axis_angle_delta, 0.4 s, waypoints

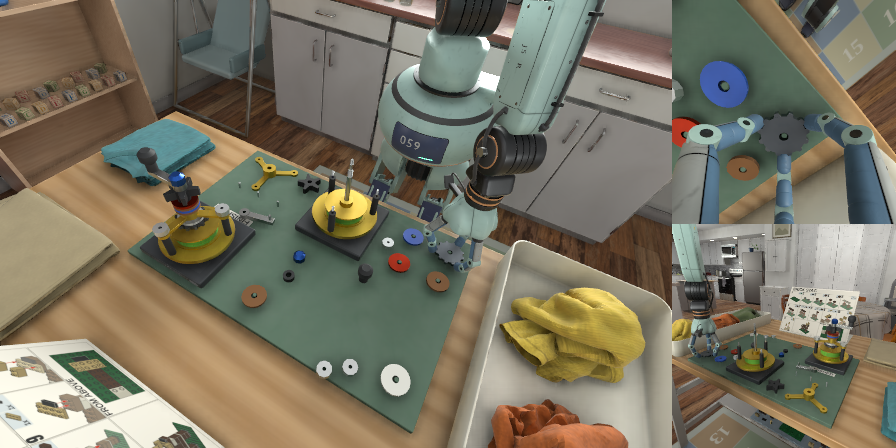R 333 181 30, 1 0 -100, -25 97 0, 53, tips 0 -35 146, 30 17 147, -30 17 146. Base. Camera 821 136 553, -60 -27 -75, -49 87 8

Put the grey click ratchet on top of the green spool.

position: 0.0 0.0 0.1; rotation: 0.13 0.42 -0.90 0.5; gripper: 3.5; thumb: 0.0 1.1 -0.3; index: -1.4 -0.9 -0.5; middle: 1.3 -0.7 -0.4
base: 0.0 0.0 0.0
